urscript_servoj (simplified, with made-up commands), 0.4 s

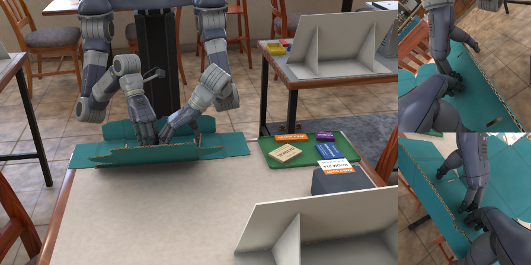R joints 12 35 -43 109 17 -102 19, 456 -44 775, -7 -4 -100, 93 37 -8, 77, tips 16 3 125, 21 96 125, 5 93 124, -13 95 122, -27 95 107. L joints 5 46 -17 77 50 -107 -61, 507 60 774, 2 3 -100, 1 100 3, 90, tips 15 6 124, 21 -99 126, 4 -100 125, -13 -100 122, -28 -100 105. Torso joints 410. Base. Camera 1588 30 1428, -86 7 -50, 10 99 -4
right: servoj([0.2052, 0.6156, -0.7443, 1.9002, 0.3018, -1.7745, 0.3317])
right: rq_move(51)
right: set_thumb([0.016, 0.003, 0.125])
right: set_index([0.021, 0.096, 0.125])
right: set_middle([0.005, 0.093, 0.124])
right: set_ring([-0.013, 0.095, 0.122])
right: set_little([-0.027, 0.095, 0.107])
left: servoj([0.0830, 0.8108, -0.2916, 1.3463, 0.8687, -1.8696, -1.0698])
left: rq_move(15)
left: set_thumb([0.015, 0.006, 0.124])
left: set_index([0.021, -0.099, 0.126])
left: set_middle([0.004, -0.100, 0.125])
left: set_ring([-0.013, -0.100, 0.122])
left: set_little([-0.028, -0.100, 0.105])
set_torso([0.410])
set_base([0.000, 0.000, 0.0000])

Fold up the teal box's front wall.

right: servoj([0.2661, 0.6120, -0.7225, 1.8657, 0.4359, -1.7405, 0.1334])
right: rq_move(45)
right: set_thumb([0.014, 0.001, 0.125])
right: set_index([0.022, 0.093, 0.126])
right: set_middle([0.004, 0.095, 0.126])
right: set_little([-0.027, 0.096, 0.107])
left: servoj([0.0739, 0.8133, -0.3131, 1.3234, 0.8425, -1.8731, -1.0659])
left: rq_move(3)
left: set_middle([0.005, -0.108, 0.126])
left: set_ring([-0.012, -0.099, 0.122])
set_torso([0.409])
set_base([0.000, 0.000, -0.0003])
